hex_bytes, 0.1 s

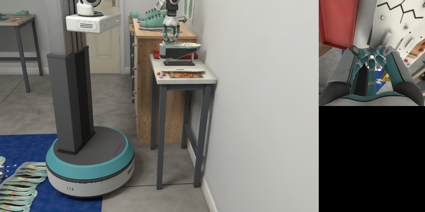R 85 403 1839, 0 100 0, -48 0 -88, 20, tips 0 -18 147, 17 -6 147, 11 15 147, -11 15 147, -17 -6 146. Camera 1379, 1 43 90, 100 -3 0

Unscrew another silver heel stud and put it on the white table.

7FE80280C7FF7FF9E9E1B8008148007EF8058057F57E980680D7E980781C80A800
